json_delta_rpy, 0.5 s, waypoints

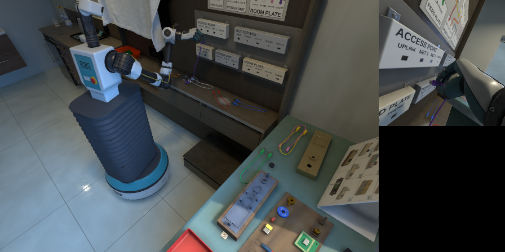R 502 -438 1132, 39 -62 -68, 5 -72 69, 4, tips 15 36 124, 24 55 126, 6 55 125, -10 43 56, -22 42 51. Base. Camera -698 -1048 1643, 62 40 -68, 48 -87 -7

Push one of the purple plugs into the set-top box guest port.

{"arm": {"position": {"x": -7.9, "y": 15.9, "z": 104.8}, "rotation": {"roll": -13.9, "pitch": -12.7, "yaw": -1.5}, "grip": 0.00, "thumb": {"thumb_x": 2.1, "thumb_y": 20.9, "thumb_z": -8.1}, "index": {"index_x": -1.8, "index_y": -10.3, "index_z": -4.3}, "middle": {"middle_x": -0.8, "middle_y": -9.7, "middle_z": -5.0}, "ring": {"ring_x": -0.1, "ring_y": 0.3, "ring_z": -0.2}, "little": {"little_x": 0.7, "little_y": -0.9, "little_z": 0.7}}, "base": {"forward": 0.1, "left": 0.0, "turn_left": 0.0}}
